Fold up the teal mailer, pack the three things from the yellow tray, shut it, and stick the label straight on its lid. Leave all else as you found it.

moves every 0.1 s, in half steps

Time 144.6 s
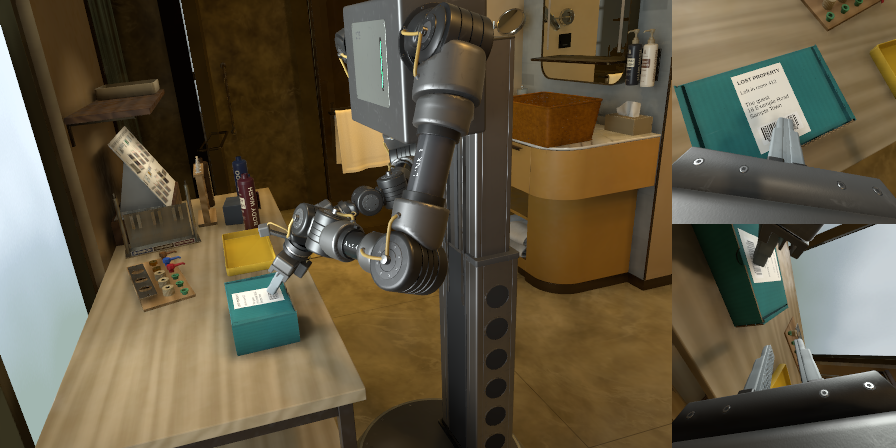C521 R463629556411537475464407490030e547598629 L450643519445581519533500594000e522597444

hold
hold
hold
L504492501
R498500500500500500530 L510474498500500498540
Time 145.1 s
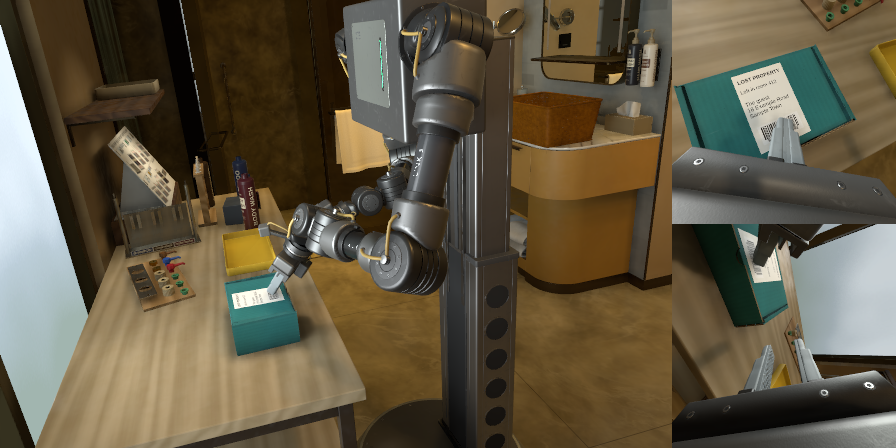C521 R462629556411537475464407490030e547598629 L450643519445582519533500594000e523597444

R500498502 L523458483501496504540
R503496503 L539454465502492510540
R503494505 L546462457503492512540
R501494504 L540472458505492511538
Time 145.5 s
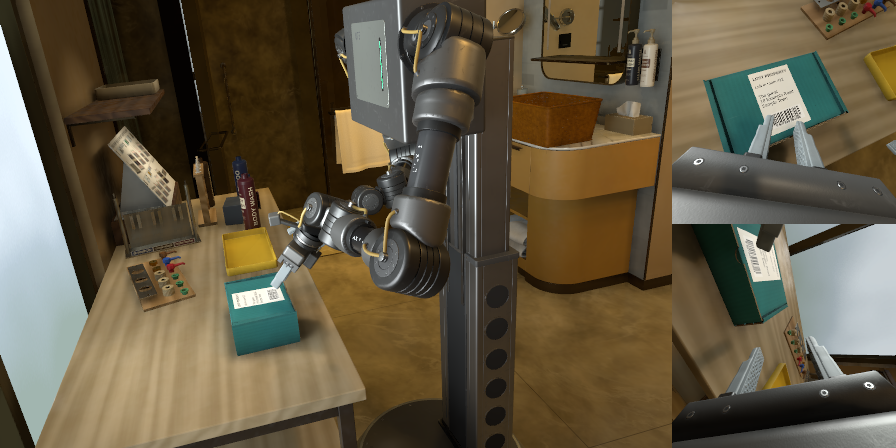C521 R463629556411537475464407490060e547597630 L456635514441579518529501596036e521591434

R499496504 L531482464504492509500
R499498504 L527484465502492510500
R501498506 L531484464502492508500e495504515
R503496505 L543478454503490512500e562540523
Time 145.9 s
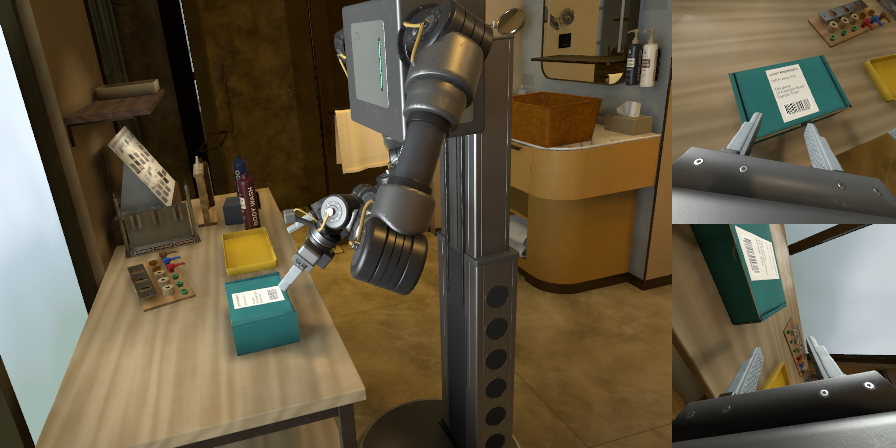C521 R462628557411537475464407490060e547597631 L462631507435574517525500597060e514586429

R504494507 L553474443503486516500e627558519
R503492505 L550476440502486516500e641548510
R501494504 L538480451501488512500e617526501
L519490473500492508500e568512501
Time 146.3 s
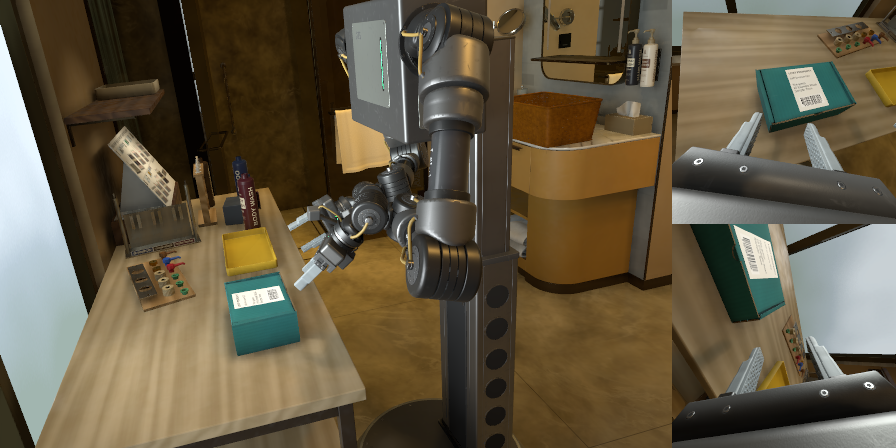C521 R463627558411537475464407490060e548597632 L472626497428568513518500598060e536594431

R497500503 L506496489e531506503
hold
hold
hold
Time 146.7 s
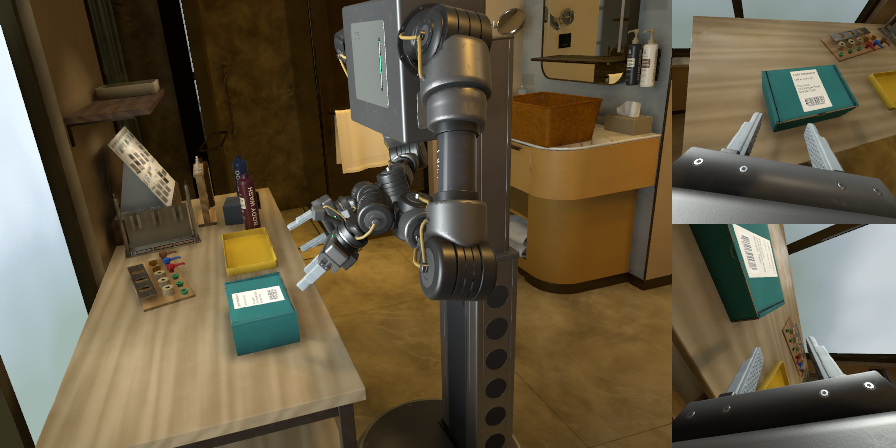C521 R463627558411537475464407490060e548596632 L472626496427567512516500599060e540594431

hold
hold
hold
hold
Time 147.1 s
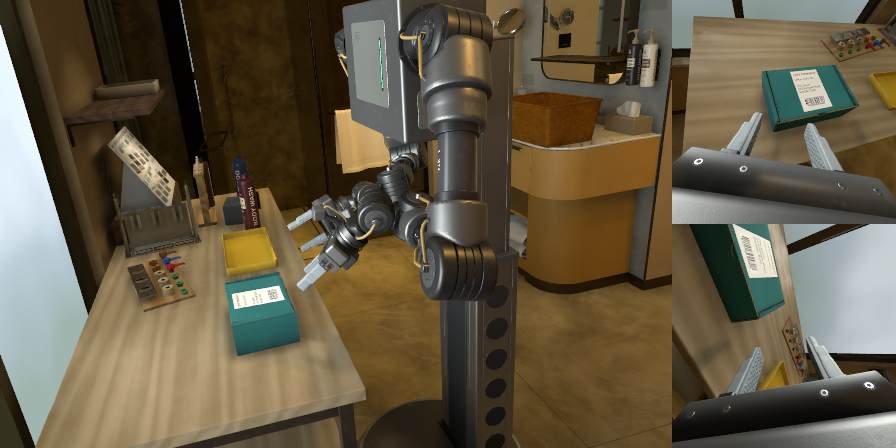C521 R463627558411537475464407490060e548596632 L473626496427567512516500599060e540594431

hold
hold
hold
hold
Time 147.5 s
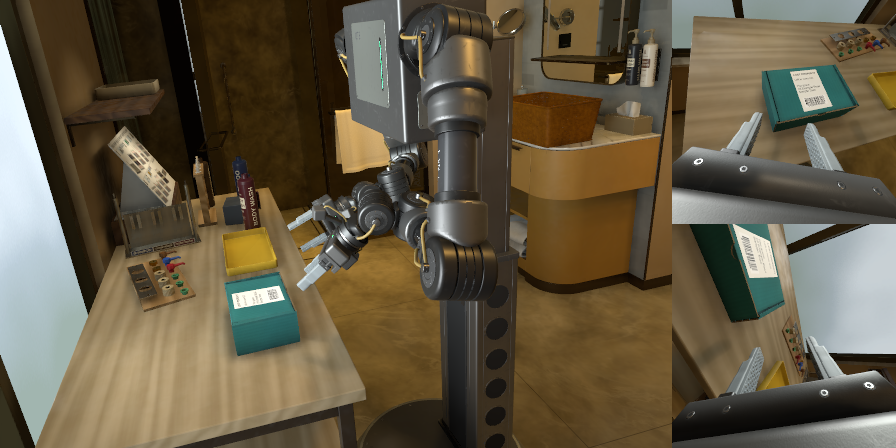C521 R463627558411537475464407490060e548596632 L473626496427567512516500599060e540594431

hold
hold
hold
hold
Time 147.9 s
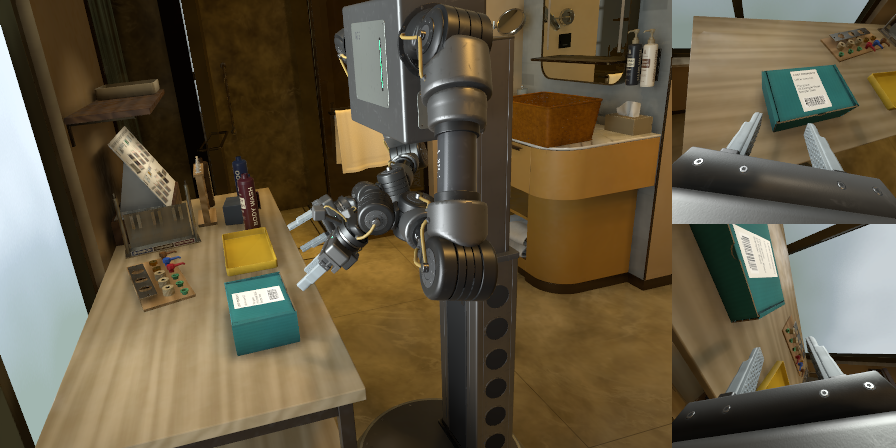C521 R463627558411537475464407490060e548596632 L473626496427567512516500599060e540594431

done
